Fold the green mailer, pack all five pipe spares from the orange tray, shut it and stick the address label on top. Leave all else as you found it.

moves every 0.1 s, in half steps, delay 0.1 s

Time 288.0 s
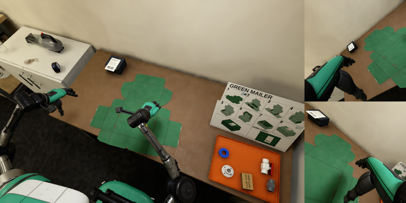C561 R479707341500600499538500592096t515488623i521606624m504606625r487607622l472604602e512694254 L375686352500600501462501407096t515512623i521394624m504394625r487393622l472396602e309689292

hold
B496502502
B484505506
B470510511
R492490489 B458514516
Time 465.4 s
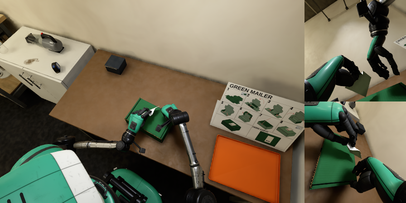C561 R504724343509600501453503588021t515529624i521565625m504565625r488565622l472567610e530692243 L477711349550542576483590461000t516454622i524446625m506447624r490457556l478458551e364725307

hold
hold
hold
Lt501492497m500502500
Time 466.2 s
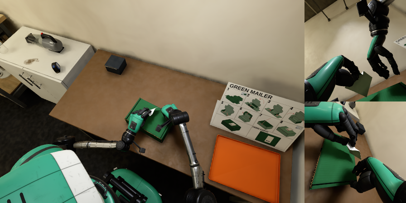C561 R504724343509600501453503588021t515529624i521565625m504565625r488565622l472567610e530692243 L477711349550542576483590461000t516455623i523446625m506446625r490457556l478458551e364725308

Lt501500500i500502499r500500501l500501501
hold
Lt500499500i500501500r500500501l501500500
Lt499500500i500499500m500499500r500500499l500499499
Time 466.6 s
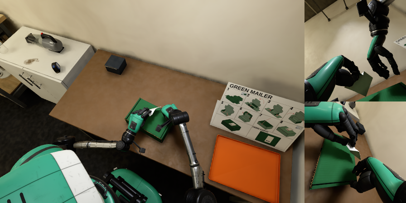C561 R504724343509600501453503588021t515529624i521565625m504565625r488565622l472567610e530692243 L477711349550542576483590461000t516456623i524446625m507445626r490457557l478459552e364725308

Lt500501500i500499500m500498500
Li500499500
hold
hold
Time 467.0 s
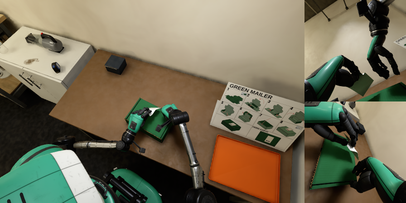C561 R504724343509600501453503588021t515529624i521565625m504565625r488565622l472567610e530692243 L477711349550542576483590461000t516457623i524445625m507443626r490457556l478458551e364725308

Li500501500
hold
L501502498502502501500
L501510498507510511500
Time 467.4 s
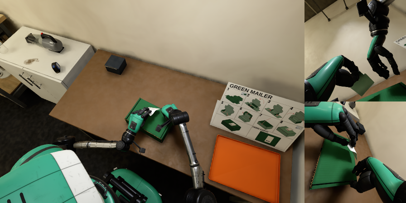C561 R504724343509600501453503588021t515529624i521565625m504565625r488565622l472567610e530692243 L477712349550542575483590461000t516457623i524445625m507443626r490457556l478458551e363725308

L503520500512520520500
L503526500516526524500e462464533
L503528500515526523500
L503528500510518516500
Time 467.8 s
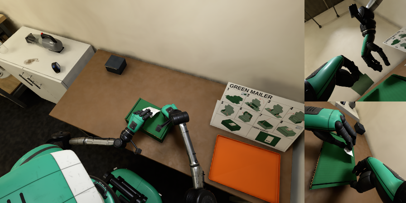C561 R504724343509600501453503588021t515529624i521565625m504565625r488565622l472567610e530692243 L478717349556543571461589476000t516457623i524445625m507443626r490457556l478458551e356719313

L501526498504510508500
L501516498
hold
hold
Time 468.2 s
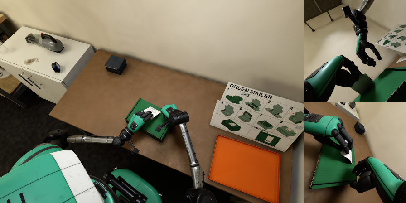C561 R504724343509600501453503588021t515529624i521565625m504565625r488565622l472567610e530692243 L479720349557544570459588478000t516457623i524445625m507443626r490457556l478458551e355718314

hold
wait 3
L501498498t500500499
hold
hold
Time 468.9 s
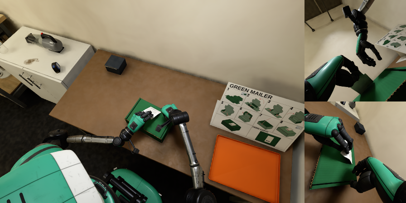C561 R504724343509600501453503588021t515529624i521565625m504565625r488565622l472567610e530692243 L479720348557544569459588478000t516457623i524445625m507443626r490457556l478458551e355718314

hold
hold
L493512496t500499501
R495502503 L488524492
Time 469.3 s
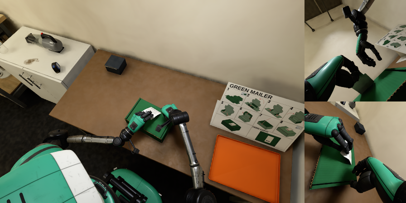C561 R504724343509600501453503588021t515529624i521565625m504565625r488565622l472567610e530692243 L479720348557544570459588478000t516457622i524445625m507443626r490457556l478458551e355718314

R463512519 L488530490
R429522537e471502544 L489530488
R413526547 L489532488
R416524544501498498500 L489530488
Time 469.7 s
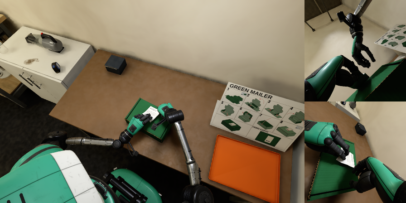C561 R495727349508600501453503588021t515529624i521565625m504565625r488565622l472567610e524692250 L476727346557544570459588478000t516456623i524445625m507443626r490457556l478458551e353719311

R436524532 L494518492i499501500
R459524520
R481530510
R493534502 Lt500501499i500500499m500499500
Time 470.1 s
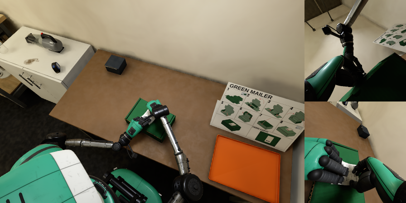C561 R482733355509600501452504588021t515529624i521565625m504565625r488565622l472567610e518695256 L475730345557544570459588478000t516457623i523445625m507443626r490457556l478458551e353719310

R500524500 Lt499510500i500493500m500493500r500501502l500500501
L500494500t499511499i501489500m500491500r500501504l501502505
R503518497 L500496500t500510500i501491501m500494500r500503505l501504505
Lr500501506l501501504
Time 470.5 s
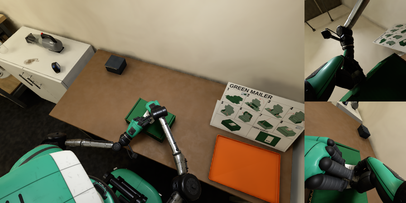C561 R482735356509600502452502588021t514528624i521563624m504565625r488565622l472567610e518695256 L475730345557544570459588478019t514469623i524436625m507435626r490459560l478460555e353719311

Ri500502501 L502498501t501502501l500500502
L500498500r500499503l500500502
Ri500503502 L497498497r500500502l500500502
L494498492r500500502
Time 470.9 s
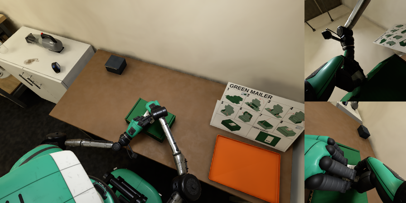C561 R482735356509600503452502588021t514528624i521563625m504565625r488565622l472567610e518695256 L475729344557544570459588478021t515472624i524435625m507435626r490459564l478460557e352719310

Rt502501500 L493498489l501500502
Ri501504501 L495500490r500500501
Ri501505501 L495500493
L495500496
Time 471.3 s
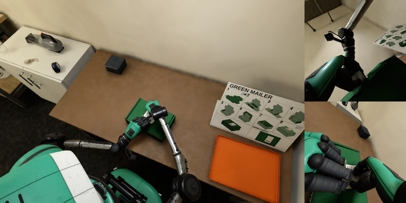C561 R482735356508600503452502588020t515529624i521563625m504565625r488565622l472567610e518695256 L473729342557544570459588478022t515471624i524435626m507435626r490459566l479461559e351719310

L497500497i500501500
Ri501505502 L498500496
L498500496
Ri501506502 L498500496
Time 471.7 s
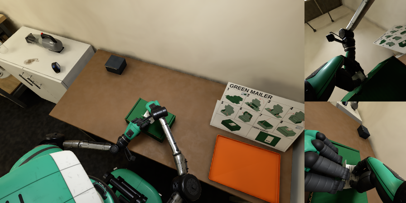C561 R482735356508600503452502588020t516529624i521563625m504565625r488565622l472567610e518695256 L473729341557544570459588478021t515471624i524435626m507435626r490459566l479461559e350719309

L497500497
Rt499500500 L497500497
Ri501507501 L498500499
L500500497
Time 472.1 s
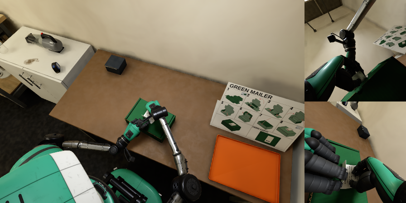C561 R482735356508600503452501588020t516529624i521563625m504565625r488565622l472567610e518695256 L472729340557544570459588478021t515471624i524435626m507435626r490459566l479461559e350719309

L498500496
Rt499499500i501507502 L498500496
L497500497
Ri500507502 L497500497
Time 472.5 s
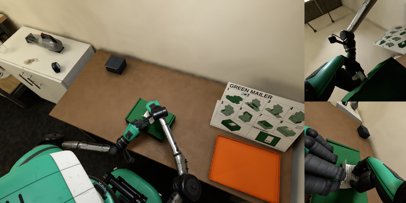C561 R482735355508600503452502588020t515530624i521564625m504565625r488565622l472567610e518695256 L472729339557544570459588478021t515471624i524435626m507435626r490459566l479461559e349719309

hold
Ri500508502
hold
hold
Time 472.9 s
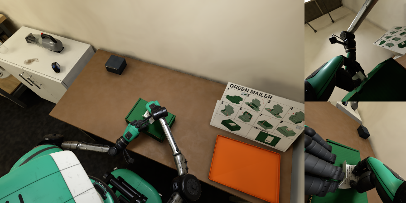C561 R482735355508600503452501588020t514529624i521564625m504565625r488565622l472567610e518695256 L471729338557544570459588478021t515471624i524435626m507435626r490459566l479461559e349719309

Rt501499500
Ri501509502 L500502503
L502504504
hold
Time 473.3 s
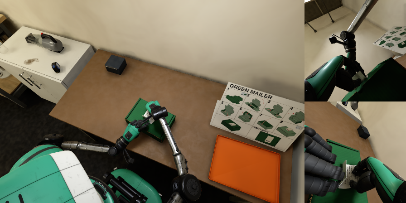C561 R482735355508600503452501588021t515529624i521564625m504565625r488565622l472567610e518695255 L471729338557544570459588478021t515471624i524435626m507435626r490459566l479461559e349719309

Rt500500501
hold
Ri501510502
R501514498 L493498505
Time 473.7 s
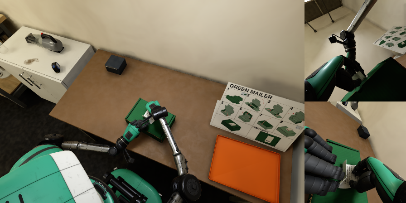C561 R482735355508600503452502588020t515529625i521564625m504565625r488565622l472567610e518695256 L471729338557544570459588478021t515471624i524435626m507435626r490459566l479461559e349719309

R501496498t500499500 L455486517494506498500
R501476496 L413472529488512495500t500502500i500497500m500498500
R496470483 L400466538487514494500t500508500i500492500m500492500
R494476466i500494499 L409466546490514494500t500513500i500487500m500487500
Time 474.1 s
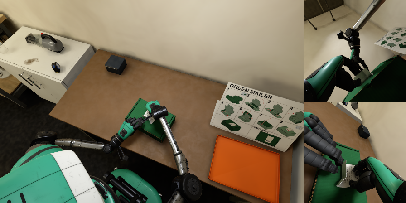C561 R482732355509600501452503588025t515529625i522573627m504565625r488565622l472567610e519694255 L459725342562546564459588476023t515472624i524434626m507434626r490459566l479461559e334703313

R491490458i499492499 L426468563490514494500t500516500i500484500m500484500
R487498460i499493499 L440470580488514495500t500518500i500483500m500483500
R481508463 L445470595487514494500t500514500i500487500m500487500
R479516469 L449470604488514492500
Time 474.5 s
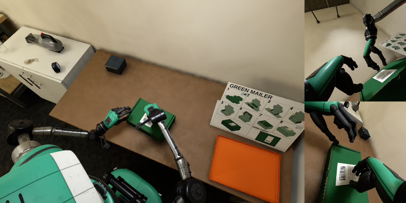C561 R479730346509600502452503588022t515529625i521566626m504565625r488565622l472567610e523696250 L444718356570548552460587473063t515492625i524414626m507414626r490459566l479461559e324679316

R483524477 L448470605487514494500
R489530485e502508491 L451472598487514494500
R495522493 L470482561491508495500
L490494521
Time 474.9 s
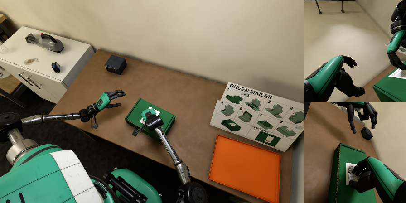C561 R476735342509600502452503588021t515529625i521565626m504565625r488565622l472567610e523698247 L434712377577549540461587470073t515497625i524410626m507410626r490459566l479461559e322670317

hold
L501500498500500500500
Ri501500500
hold
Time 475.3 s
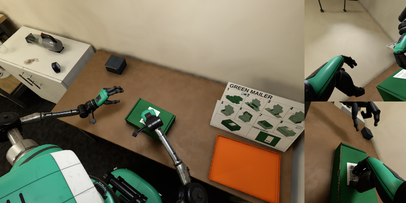C561 R476735342509600502452503588021t515529625i521565626m504565625r488565622l472567610e523698247 L434712378578549540461587469073t515498625i524410626m507410626r490459566l479461559e322670317

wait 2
L500500497
hold
L501498498
hold
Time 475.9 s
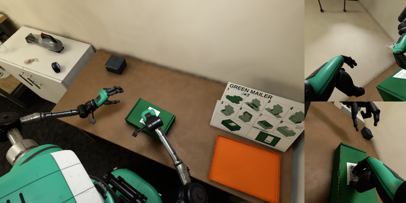C561 R476735342509600502452503588021t515529625i521564625m504565625r488565622l472567610e523698247 L434712377578549540461587469073t515498625i524410626m507410626r490459566l479461559e322670317

hold
Ri500501499 L500500500
R501492498
R501472498
R504468511
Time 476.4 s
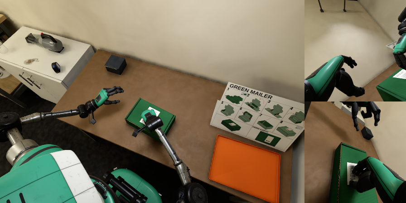C561 R476734342509600501452503588021t515529625i521565625m504565625r488565622l472567610e524697248 L434712377578549540461587469073t515498625i524410626m507410626r490459566l479461559e322670317

R508488533i500499501
R510516537
R506530524
R504528508
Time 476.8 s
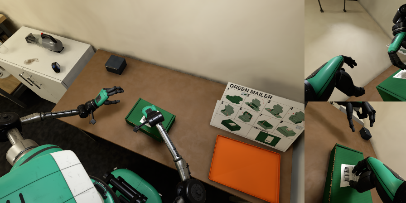C561 R478734348509600501452504588021t515529625i521565626m504565625r488565622l472567610e521697251 L434712377578549540461587469073t515498625i524410626m507410626r490459566l479461559e322670317

R500514500
R503498497i500502500
R503476497
R510470516
